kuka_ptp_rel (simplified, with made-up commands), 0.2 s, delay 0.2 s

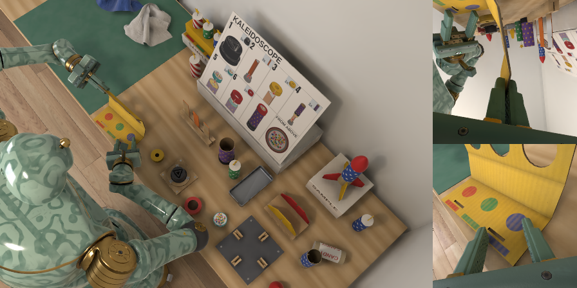R joints 54 17 -94 120 12 -72 -99, 372 121 17, 55 67 -51, 77 -63 0, 46. L joints 67 77 -82 96 -29 77 22, 439 267 136, 6 -99 -12, 92 1 39, 3. Torso joints 257. Base. Camera 198 -502 1416, 26 25 -93, 69 -72 -1

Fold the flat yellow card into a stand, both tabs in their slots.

L: PTP_REL {A1 -2.42, A2 0.51, A3 1.00, A4 0.61, A5 1.12, A6 0.59, A7 -10.48}
L: GRIP(3.6)
